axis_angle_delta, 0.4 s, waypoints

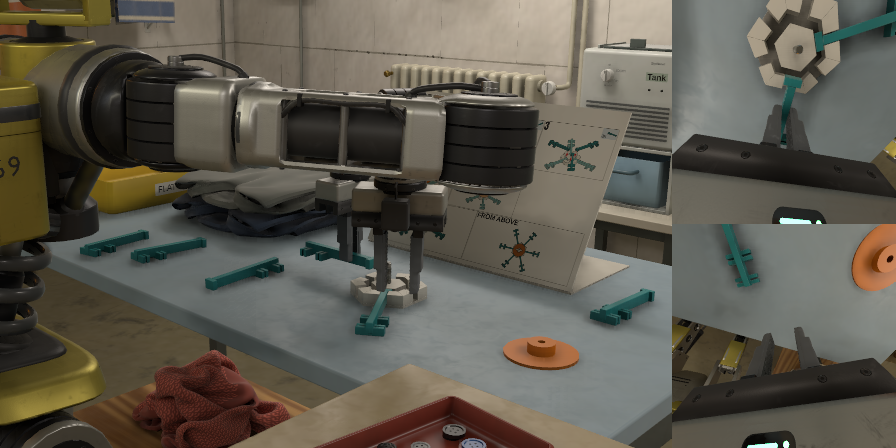R 351 -251 905, -1 0 -100, 53 -85 0, 30. L 516 -10 855, -1 0 -100, -100 -5 1, 9. Base. Camera -453 -937 1269, 69 68 -26, 70 -71 0

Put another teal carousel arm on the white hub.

right position: 0.0 0.1 0.0
left position: 0.1 -0.2 -1.2; rotation: -0.38 -0.49 -0.78 0.4; gripper: 0.0
base: 0.0 0.0 0.0
